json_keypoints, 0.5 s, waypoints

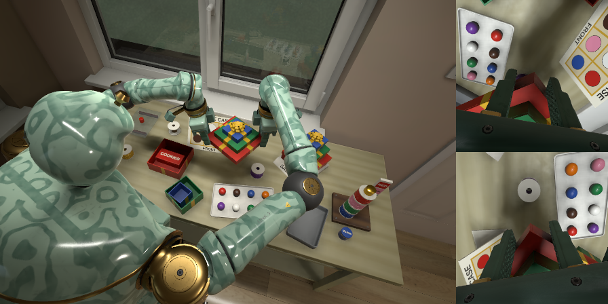R 592 -156 234, 0 -1 -100, -81 -58 0, 42. L 482 0 234, 13 -19 -97, 81 59 -1, 37. Base. Camera 61 -334 853, 53 31 -79, 56 -82 6
{"right": {"points": [591.7, -154.9, 354.0, 617.2, -137.8, 233.9, 566.6, -173.9, 234.1]}, "left": {"points": [466.0, 23.0, 350.9, 505.2, 16.7, 234.1, 458.8, -16.9, 234.4]}, "base": [0.0, 0.0, 0.000]}

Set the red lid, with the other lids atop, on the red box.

{"right": {"points": [591.8, -155.2, 353.5, 616.8, -137.7, 233.5, 567.3, -173.2, 233.4]}, "left": {"points": [466.5, 22.6, 351.0, 505.0, 15.3, 234.2, 460.0, -17.3, 234.6]}, "base": [-6.7, 38.8, -0.029]}
